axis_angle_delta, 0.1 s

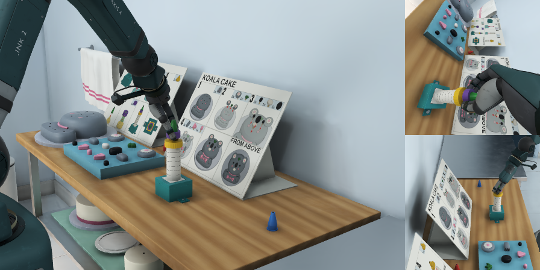R 606 235 969, 31 -25 -92, 62 79 0, 29, tips 14 22 124, 21 65 125, 4 65 125. Base. Camera -116 -687 1285, 64 72 -27, 75 -66 1

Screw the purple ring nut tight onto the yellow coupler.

position: 0.2 -0.1 0.0; rotation: 0.46 0.46 -0.76 15.5; gripper: 1.4; thumb: 0.2 0.9 -0.1; index: 0.0 -0.6 -0.2; middle: 0.0 -0.2 -0.1
base: 0.0 0.0 0.0
